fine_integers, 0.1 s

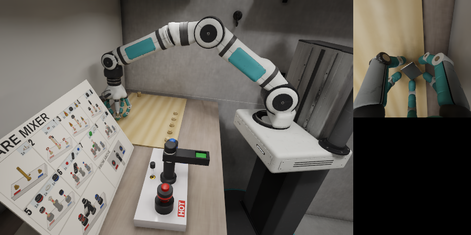R 692 -235 28, 0 0 -100, 20 -98 0, 55, tips 0 -35 146, 35 -11 146, 21 29 146, -21 29 146, -33 -11 146. Base. Camera 577 654 501, -17 -86 -48, -99 15 7
69248,-23481,2780,-31242,-3202,-31,5509,0,-3543,14634,3450,-1102,14648,2052,2861,14624,-2116,2914,14616,-3289,-1093,14641,0,0,0

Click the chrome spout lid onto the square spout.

69251,-23526,2478,-31243,-3205,-47,4772,0,-3169,14710,2950,-1002,14648,1852,2559,14704,-1909,2614,14695,-2889,-893,14641,-2,-14,0
